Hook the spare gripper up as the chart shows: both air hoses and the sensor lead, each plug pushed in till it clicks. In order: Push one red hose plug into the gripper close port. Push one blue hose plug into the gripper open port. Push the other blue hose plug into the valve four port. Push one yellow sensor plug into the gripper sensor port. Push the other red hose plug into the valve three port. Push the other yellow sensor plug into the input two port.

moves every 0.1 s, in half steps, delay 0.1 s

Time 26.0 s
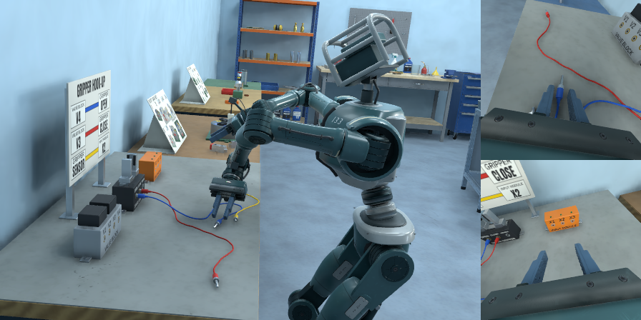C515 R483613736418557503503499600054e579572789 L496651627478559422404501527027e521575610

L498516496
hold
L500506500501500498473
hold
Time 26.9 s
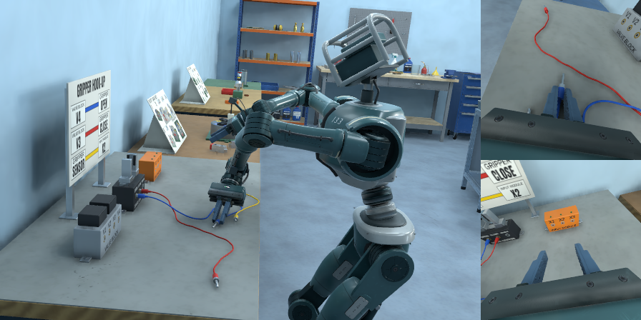C515 R483613736418557503503499600054e579572789 L495653627478559423404500528013e520576610

L495466491500508497500
L481440485500516500500
L472430480500522500500
L463442473500528500500
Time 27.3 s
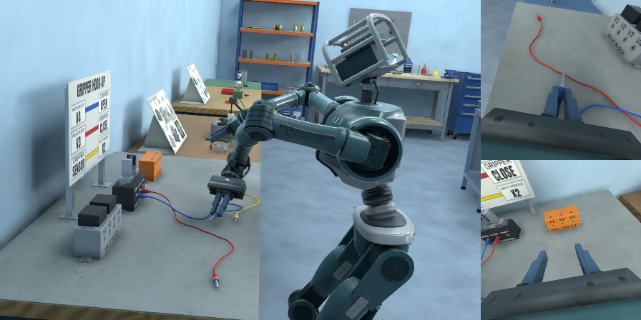C515 R483613736418557503503499600054e579572789 L492642624470560426408501538013e522567604

L456464468500534500500
L452484464500536500500
L453494463500538500500e510486439
L453498463502538501500e510506423
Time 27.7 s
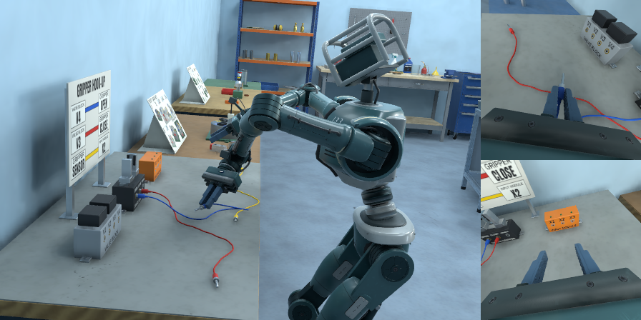C515 R483613736418557503503499600054e579572789 L482637616452560436421501561013e524561592

L453500463502538501500e511520412
L452500464500538500500e515528410
L453498465500538500500e522518418
L455498464502536501500
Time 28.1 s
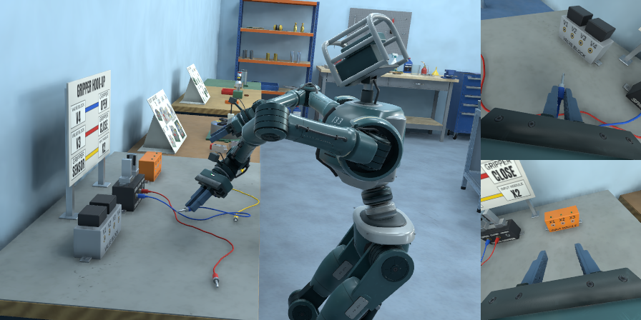C515 R483613736418557503503499600054e579572789 L472637608436560452440501580013e527565574

L455498464500536503500e532508428
L455500464500538503500e536518426
L456500465502538501500e540518427
L455498467500538500500e542522431
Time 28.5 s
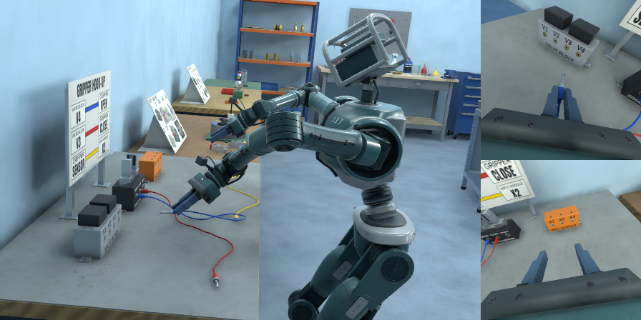C515 R483613736418557503503499600054e579572789 L462637600425560471464500593013e535567559

L455498470500538500500e541532438
L450508473502536501500e534536451
L447518481502534501500e522528469
L449522490502530501500e507524488
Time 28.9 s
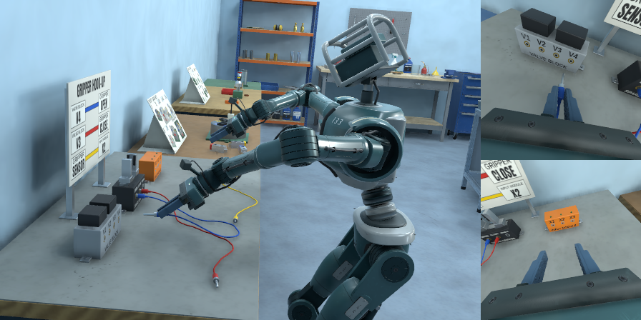C515 R483613736418557503503499600054e579573789 L451639594420560492491500600013e541574549

R500502500 L458522498500522500500e496530499
L473518502500514500500e497520500
L486512502
L493506502500502500500
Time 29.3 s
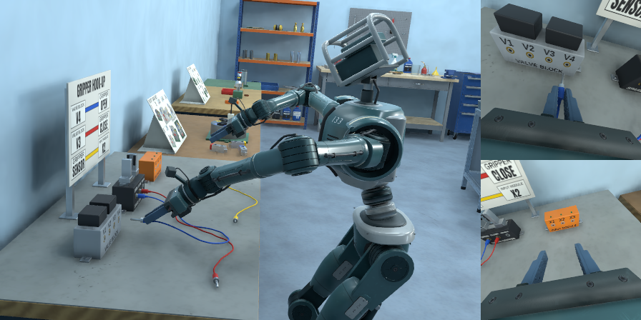C515 R483613736418557503503499600054e579573789 L445643594420560502502500600013e541578549

L496500502500502500500
L498502499
hold
hold
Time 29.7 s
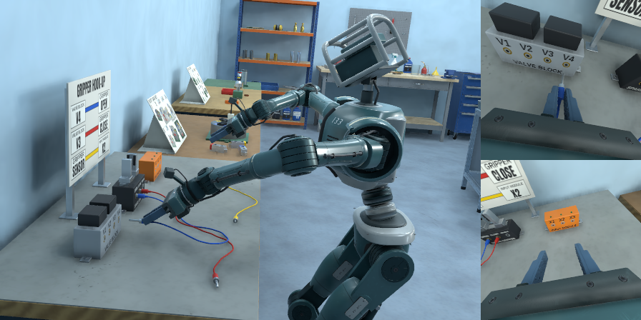C515 R483613736418557503503499600054e579573789 L444643594420560503503500600013e541578549

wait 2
L489500504
L478502505
L474502507
L476500504
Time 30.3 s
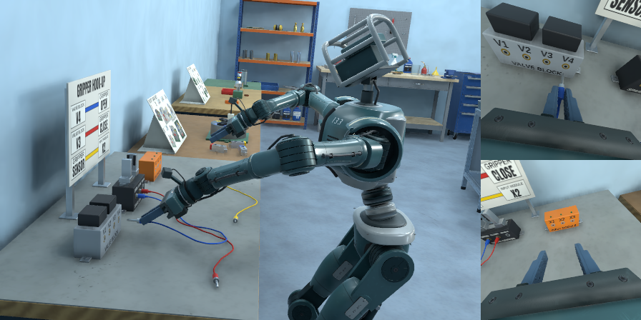C515 R483613736418557503503499600054e579573789 L441643595420560503503500600013e538579552

L480500502
L483500502
L486500502
L484500500
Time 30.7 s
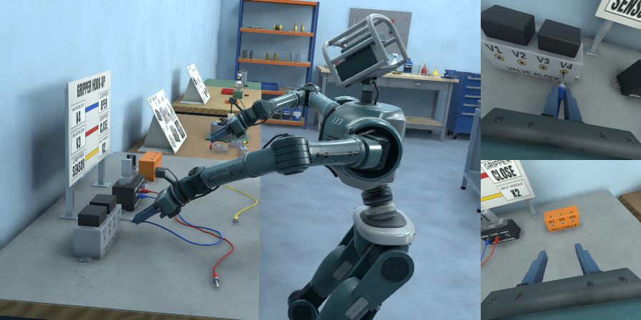C515 R483613736418557503503499600054e579573789 L437643595420560503503500600013e536579554

L484500500
L484498500
L490498500
hold
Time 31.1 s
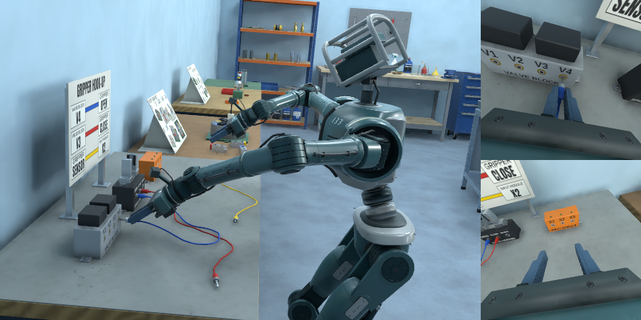C515 R483613736418557503503499600054e579573789 L434643596420560503503500600013e535579556

L496498499500498503500
hold
hold
L497498498
